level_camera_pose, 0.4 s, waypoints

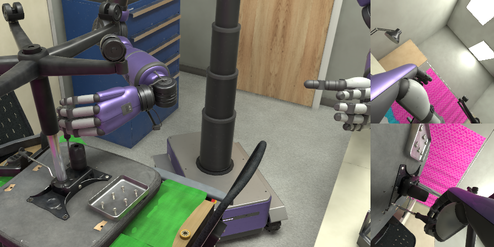R -368 694 1147, -96 19 19, -21 -10 -97, 26, tips 27 55 217, 37 106 219, 8 109 219, -22 104 212, -48 107 191. L 424 525 1064, -99 -10 -11, -13 24 96, 168, tips 26 18 216, 37 -182 218, 7 -183 219, -22 -184 213, -49 -181 180. Camera 1605, 1 52 86, 100 -2 0
R408673537404519519479490403026t500500500i500500500m500500500r500500500l500500500 L606631516401490489487524596168t500500500i500500500m500500500r500500500l500500500

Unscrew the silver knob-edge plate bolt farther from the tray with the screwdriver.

R408674536403518517481490402012t501528491i499482494m500495498r500498499l500501500
